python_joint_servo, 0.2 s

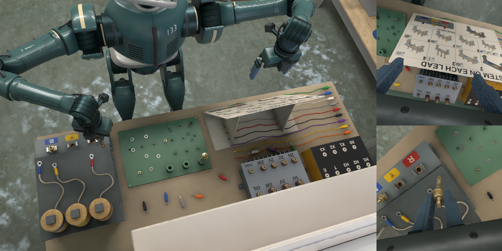R joints 112 61 -100 121 -76 93 -98, 375 -244 1028, 0 1 -100, 38 92 1, 16. L joints 148 71 -112 110 -60 115 -138, 330 349 1182, 0 0 -100, 0 100 0, 110. Torso joints 381. Base. Camera 763 -141 1987, -35 20 -92, 25 96 11
right.servo_j([1.956, 1.073, -1.741, 2.113, -1.326, 1.618, -1.715])
right.gripper.move(0.016)
left.servo_j([2.590, 1.235, -1.954, 1.915, -1.051, 2.006, -2.407])
left.gripper.move(0.110)
torso.move(0.381)
base.move(0.000, 0.000, 0.000)

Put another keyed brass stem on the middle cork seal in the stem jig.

right.servo_j([1.974, 1.243, -1.732, 2.152, -1.342, 1.688, -1.782])
right.gripper.move(0.009)
left.servo_j([2.590, 1.236, -1.955, 1.917, -1.051, 2.006, -2.406])
